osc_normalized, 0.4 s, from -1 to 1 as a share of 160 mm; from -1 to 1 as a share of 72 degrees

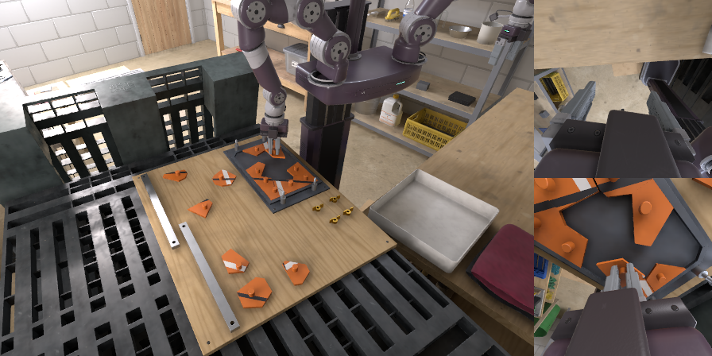R 52 -387 971, 1 -1 -100, -58 -82 0, 15. L 219 508 1206, 0 0 -100, 0 -100 0, 94. Base. Camera 918 -840 1672, -68 33 -65, 45 89 -1

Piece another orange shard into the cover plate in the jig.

[-0.121, 0.159, -0.080, -0.002, 0.004, 0.175, 1.00, 0.000, 0.000, 0.000, 0.000, 0.000, 0.000, -1.00, 0.000, 0.000, 0.000]
